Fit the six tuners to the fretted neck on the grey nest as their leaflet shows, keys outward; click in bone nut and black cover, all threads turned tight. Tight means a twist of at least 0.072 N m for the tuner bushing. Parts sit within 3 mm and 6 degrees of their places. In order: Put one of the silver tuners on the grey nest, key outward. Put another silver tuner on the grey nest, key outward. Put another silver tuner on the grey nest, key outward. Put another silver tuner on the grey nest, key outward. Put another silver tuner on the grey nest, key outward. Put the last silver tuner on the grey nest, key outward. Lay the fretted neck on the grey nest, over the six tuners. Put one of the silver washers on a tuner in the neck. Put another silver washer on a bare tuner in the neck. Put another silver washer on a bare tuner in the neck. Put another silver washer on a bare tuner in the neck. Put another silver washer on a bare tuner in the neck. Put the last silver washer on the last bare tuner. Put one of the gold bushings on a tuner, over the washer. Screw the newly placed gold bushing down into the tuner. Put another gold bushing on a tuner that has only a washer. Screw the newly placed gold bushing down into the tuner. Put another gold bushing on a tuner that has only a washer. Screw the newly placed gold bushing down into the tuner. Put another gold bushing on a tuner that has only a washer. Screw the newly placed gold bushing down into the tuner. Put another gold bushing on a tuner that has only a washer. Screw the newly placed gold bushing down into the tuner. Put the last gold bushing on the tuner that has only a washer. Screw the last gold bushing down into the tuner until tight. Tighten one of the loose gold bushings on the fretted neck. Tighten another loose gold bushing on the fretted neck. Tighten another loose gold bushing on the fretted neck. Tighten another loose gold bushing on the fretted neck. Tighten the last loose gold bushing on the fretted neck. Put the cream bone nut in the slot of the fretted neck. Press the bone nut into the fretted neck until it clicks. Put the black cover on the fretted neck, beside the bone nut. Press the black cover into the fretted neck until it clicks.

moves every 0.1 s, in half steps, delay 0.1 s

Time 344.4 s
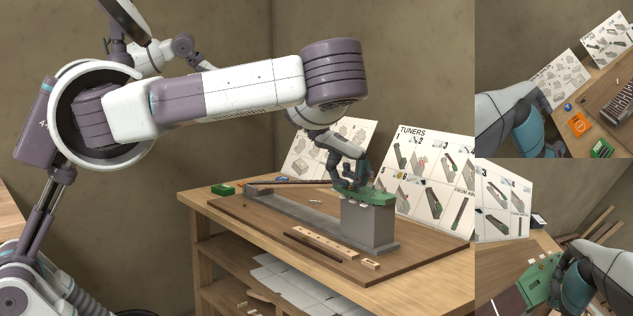C513 R574597573506600497585493448000t524544633i527572636m509556579e544513479 L478553721500600500407500464042t522484647i521399648m509445593e343529716

R500502496498414502500t501499500i500502500e471492405
R503500494500400500500t500497500i499503500m500499503 Le500500500
R502498496502398500500t500497500i499503500
R504498498504400502500
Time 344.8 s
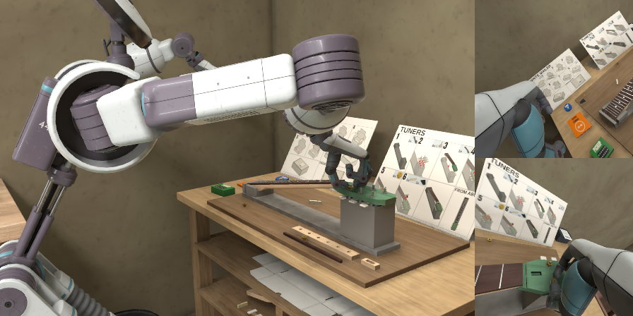C513 R574596573508600499600492505003t524542633i526575636m509555580e539512465 L478552721500600500407500464042t522484647i521399648m509445593e343530716

R502506498502404502500m500500506e455518403
R504500500504416502500m500500507e464498436
R502498500504426502500m500500507e472478459
R502500500504436502500t500501500
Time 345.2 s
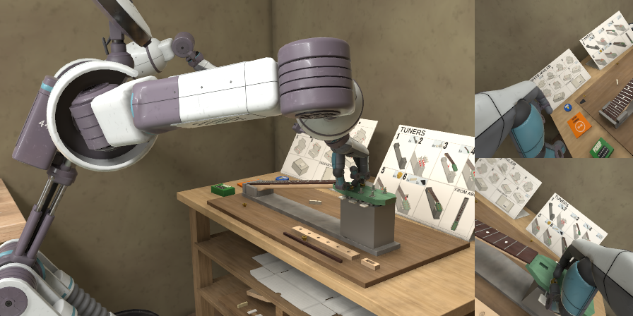C513 R575597573506600503576494565005t524540633i526576636m509554587e531513447 L478552720500600500407500464042t522484647i521399648m509445593e342529716

R504496500504444502500m500500503
R504498500504450502500m499500503
R504500502502452502500i500499500
R502500504502452502500t500504500i501495500e506538497
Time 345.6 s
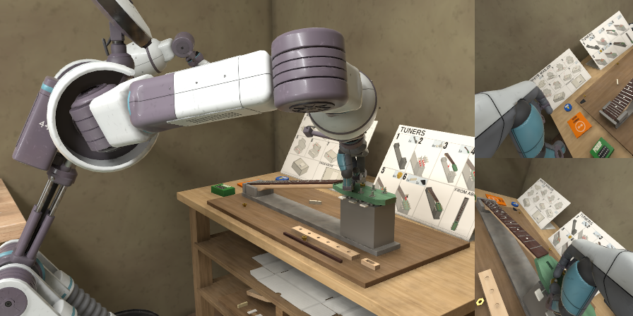C513 R575597574504600506544493589004t524541633i526576636m508554592e528510444 L478552721500600500407500464042t522484647i521399648m509445593e343530716

R501500506502450502500t500505500i501494500m500500501e511568495
R502502502502450502500i501494500e512578499 Le500498500
R502502502502456502500t500499500i501494500
R502502502502476502500t500501499i501497498m500500499
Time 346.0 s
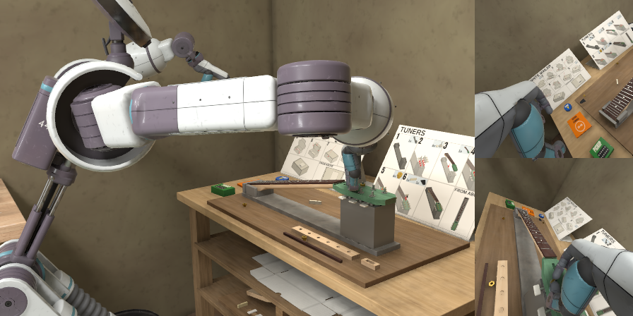C513 R575596574501600507510493599000t525543634i527571637m508554593e530521444 L478552721500600500407500464042t522484647i521399648m509445593e343529716

R500502500500500502500t500504497i501495496m500500497
R498502498500526502500t501508496i501494495m500499496
R498500496500544500500m500500496
R498500496500550500500t500507497m500500496
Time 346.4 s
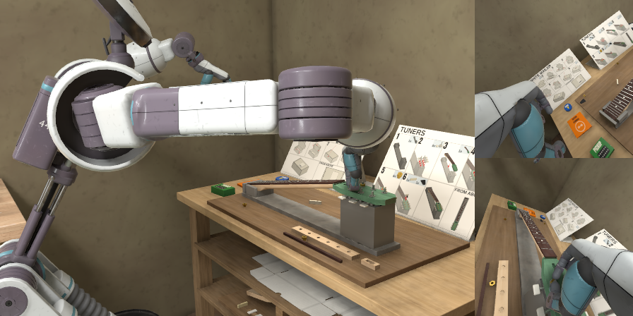C513 R575597574501600507516493598000t525543633i527571636m508554590e530523444 L478553721500600500407500464042t522484647i521399648m509445593e343529716

R498500498500552498500m500500496e492464497
R498500498500550498500m500500496e494464499
R498500498500550498500
R498500498498554500500m501500496
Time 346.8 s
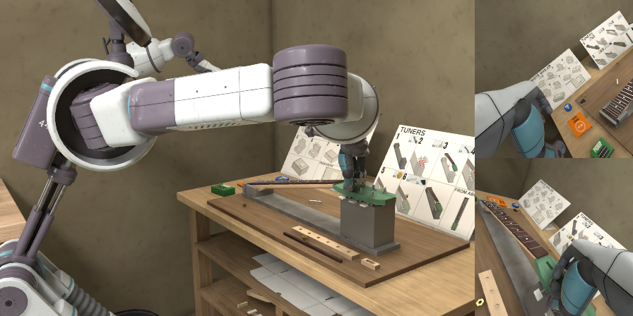C513 R575597574503600506551493586000t525544633i527571636m508554584e528515442 L478553721500600500407500464042t522484647i521399648m509445593e342529716

R498500500498560500500
R498500500500564498500t500506498m500500497e516506524
R496500500500574496500m500501498
R496500500498584498500e536496568
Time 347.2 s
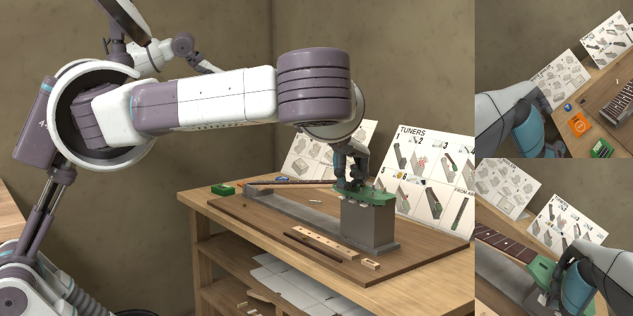C513 R575597573505600505583493555000t525544633i527571636m509554580e530516445 L478552721500600500407500464042t522484647i521399648m509445593e343529716

R496500500498592498500m500501498
R496500502496598498500e548488609
R496500502496602498500
R496500504494604499500t500505498e544496629
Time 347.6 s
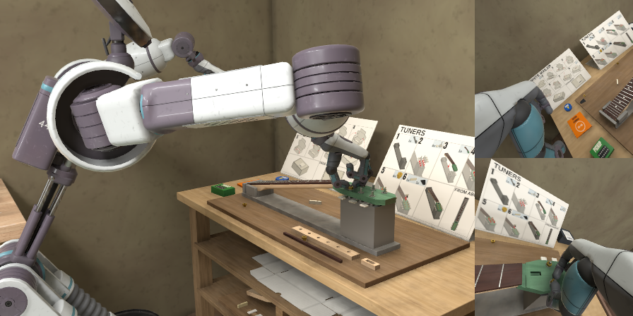C513 R574597573507600501599493490000t525544633i527571636m509555578e538516460 L478552721500600500407500464042t522484647i521399648m509445593e343529716

R496500504494578499500t500503498i500497498
R498500504494538499500t500500499i500501500
R498500500496512500500t500499500
Ri500501500
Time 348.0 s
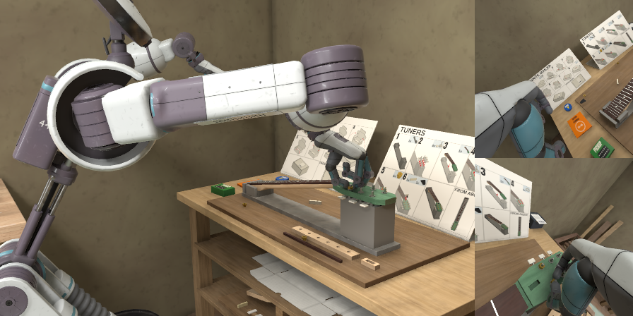C513 R574597573506600497585493447000t524544633i527572636m509555578e544516478 L478553721500600500407500464042t522484647i521399648m509445593e343529716

Rt500498500i499503500m500499502
Rt500497500i499504500m500499507
Rt500498500m500499511
R500500500500474502500m500499509
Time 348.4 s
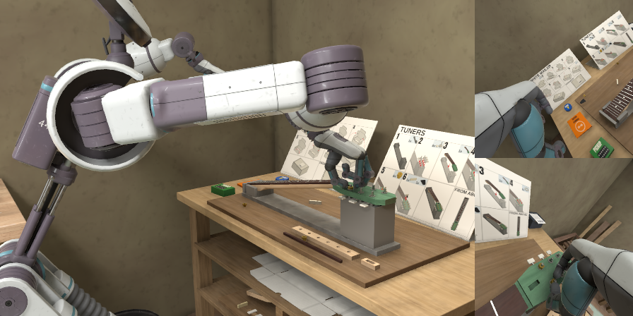C513 R574597573506600496584492447003t524541633i526575636m509554583e544516479 L478552721500600500407500464042t522484647i521399648m509445593e342529716

R502500498500432502500m500500506e479490426
R503500494500406500500m500501504
R503498494502398500500e455502377
R502500496504398502500
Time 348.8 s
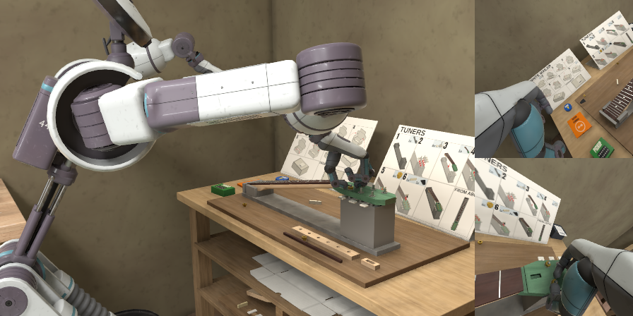C513 R574597573507600498600493494004t524540633i526576636m509554592e541515467 L478553721500600500407500464042t522484647i521399648m509445593e343529716

R502500500504400502500e449508395
R504498500504410500500e455496418
R504498500504422500500e467486447
R504498500504430502500
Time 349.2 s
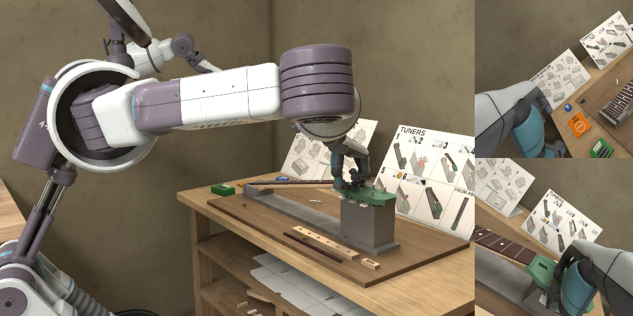C513 R575597573506600502581494558004t524540633i526576636m509555593e532515448 L478553721500600500407500464042t522484647i521399648m509445593e342529716

R504498500504438502500e484484478
R504500500504446502500
R504498502504450502500
R502498502504452502500t500502500i500497499e502520498
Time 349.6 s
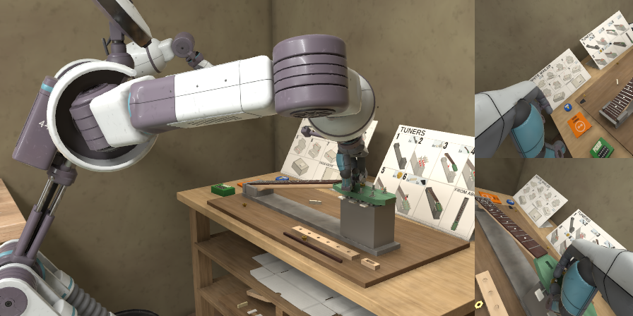C513 R575597574504600505548493587004t524540633i526576636m509555593e528512444 L478552721500600500407500464042t522484647i521399648m509445593e342529716

R502500502502452502500t500505500i501494500e506544497
R502500502502450502500
R502500502502450502500t500500501i501495500
R502502502502464502500t500500499i500498498
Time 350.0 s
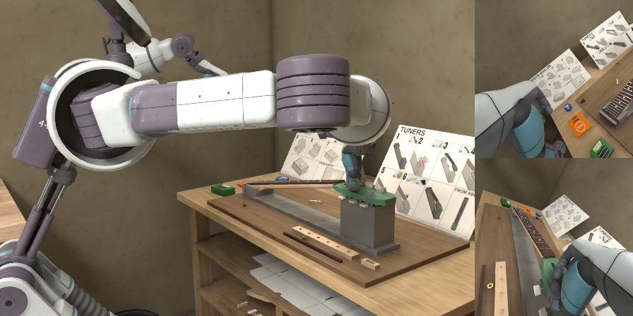C513 R575597574502600507514493599000t524543634i527572636m509555593e529518443 L478552721500600500407500464042t522484647i521399648m509445593e342529716

Rt500503498i500496497m500500498
R500500500500514500500t500506497i501494497m500499496
R500500498500538500500i501494497e491466489
R500500496500548500500t500507497i501493497m500500496
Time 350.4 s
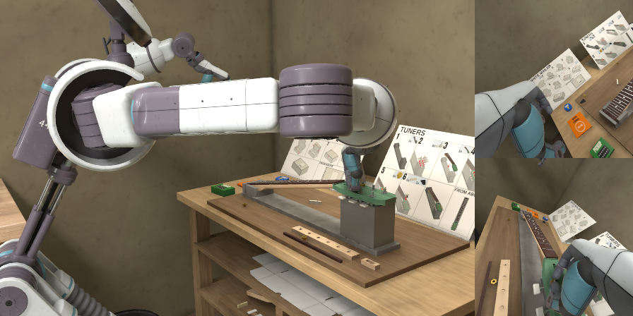C513 R575597574501600507512493599000t524543633i527571636m509554590e530522444 L478553721500600500407500464042t522484647i521399648m509445593e342529716

R498500496500550500500m500500496
R498500498500550500500m500500496
R498500498500548498500t501507497m500500496e496476502
R498500498498548498500
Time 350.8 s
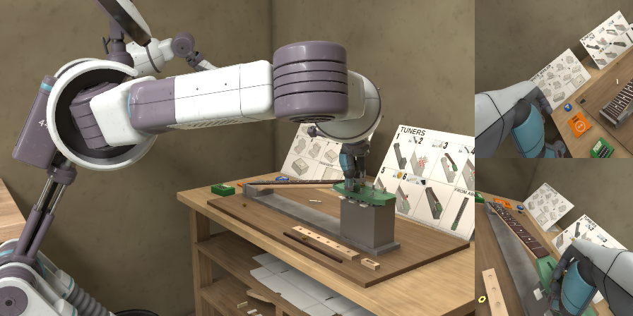C513 R575597574502600507546493588000t524543633i527571636m509554585e528514443 L478553721500600500407500464042t522484647i521399648m509445593e342528716

R496500498498554498500m500500496
R496500498498562498500
R496500500500568498500e519504532
R496500500500576498500i502492496m500501498
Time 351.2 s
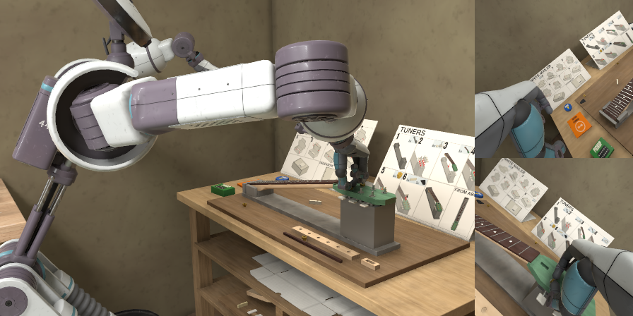C513 R575597573505600505578493562000t525544633i527571636m509554580e529514444 L478552721500600500407500464042t522484647i521399648m509445593e343529716

R496500500498586498500e538496570
R496500502496594498500e546488595
R496500504496600498500 Le498502500
R496500504496602498500
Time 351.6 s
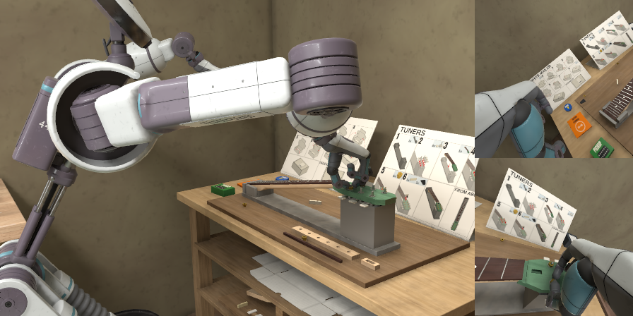C513 R574597573507600502600493503000t525544633i528571636m509555579e536513457 L478553720500600500407500464042t522484647i521399648m509445593e343529716

R496500504496600498500t500505498i501494497m500501500
R496502502494568499500t500502499i500498499m500501500
R498500504494528499500t501500500i500501500m500499500
Rt501499500m500499500e504494518
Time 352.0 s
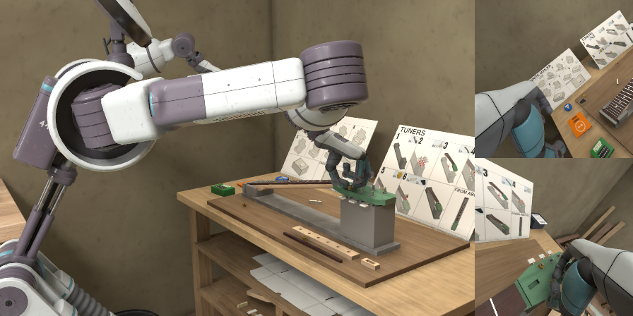C513 R574597573507600497585493448000t524544633i528571636m509556579e544514478 L478553721500600500407500464042t522484647i521399648m509445593e343529716

R498500500498502502500i500501500
Rt500498500i500502500
Rt500497500i500503500
Rt500498500
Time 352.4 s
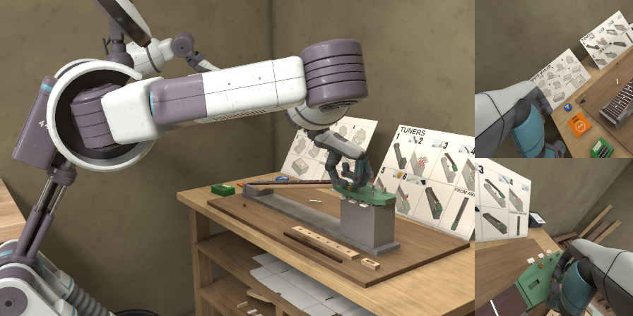C513 R573597573506600496584493447002t525542633i528573636m509555579e544514480 L478552721500600500407500464042t522484647i521399648m509445593e342529716

R502494500500498500500t499500500i499502499m500499506
R502472500500494500500t499497500i499504499m500498509
R505454509500486500500t499495500i498506499m500499509
R515464530500474500500m500501507e496480498
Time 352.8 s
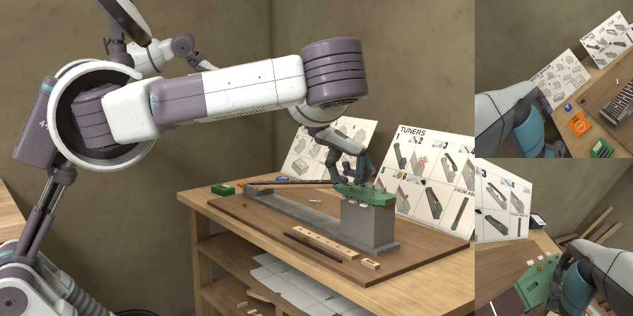C513 R574593573506600496586493449005t524540633i527577635m509553586e544513480 L478553721500600500407500464042t522484647i521399648m509445593e342529716

R529488553502464502500m499501505e501486512 Le500504500
R541508574502454504500e504496522
R548524587502448504500e508512525
R554518593504446502500
